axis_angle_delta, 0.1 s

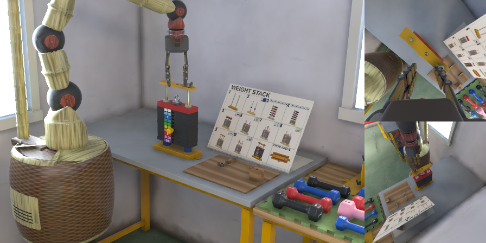R 431 -219 1048, 1 -1 -100, 68 -73 1, 50. Base. Camera -1256 -1561 1562, 75 58 -30, 62 -79 1

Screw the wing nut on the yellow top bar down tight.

position: 2.1 0.8 -0.1; rotation: 0.00 0.01 1.00 6.0
base: 0.0 0.0 0.0
